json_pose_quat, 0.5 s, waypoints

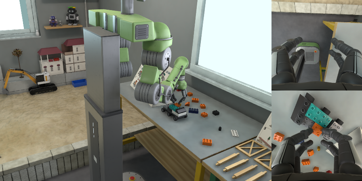R 406 4 93, 0 0 -100, -59 80 0, 21, tips 19 -16 147, 18 20 146, -18 18 147, -18 -19 147. L 148 593 59, 0 0 -100, 100 2 0, 72, tips 18 44 147, 18 -44 146, -18 -43 147, -18 43 147. Base. Camera -559 -1125 798, 46 79 -40, 87 -49 2
{"right": {"position": [0.406, 0.004, 0.093], "rotation": [0.001, -0.313, 0.950, 0.000], "gripper": 0.021, "thumb": [0.019, -0.016, 0.147], "index": [0.018, 0.020, 0.146], "middle": [-0.018, 0.018, 0.147], "ring": [-0.018, -0.019, 0.147]}, "left": {"position": [0.148, 0.593, 0.059], "rotation": [0.000, 0.702, 0.712, -0.001], "gripper": 0.072, "thumb": [0.018, 0.044, 0.147], "index": [0.018, -0.044, 0.146], "middle": [-0.018, -0.043, 0.147], "ring": [-0.018, 0.043, 0.147]}, "base": [0.000, 0.000, 0.000]}

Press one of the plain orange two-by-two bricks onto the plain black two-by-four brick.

{"right": {"position": [0.394, 0.015, 0.093], "rotation": [-0.001, -0.669, 0.743, -0.001], "gripper": 0.007, "thumb": [0.019, -0.010, 0.147], "index": [0.018, 0.013, 0.146], "middle": [-0.018, 0.010, 0.147], "ring": [-0.018, -0.010, 0.147]}, "left": {"position": [0.147, 0.593, 0.059], "rotation": [0.001, 0.702, 0.712, 0.000], "middle": [-0.018, -0.044, 0.147], "ring": [-0.018, 0.044, 0.147]}}
